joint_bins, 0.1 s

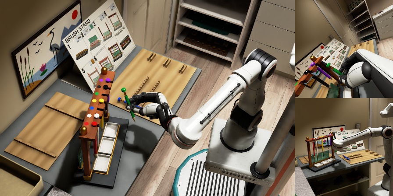R joints -59 5 102 -105 116 151, 537 264 1103, 92 -4 -38, -8 -99 -8, 5, tips 22 54 176, 34 80 178, 9 80 178, -14 60 80, -31 59 72. Torso joints 341. Base. Camera 295 1187 2159, 13 -67 -73, -96 -26 7

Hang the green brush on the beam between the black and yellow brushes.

124 136 125 111 140 131 0 128 128 128 128 128 128 128 128 128 128 128 128 128 128 128 128 128 128 128
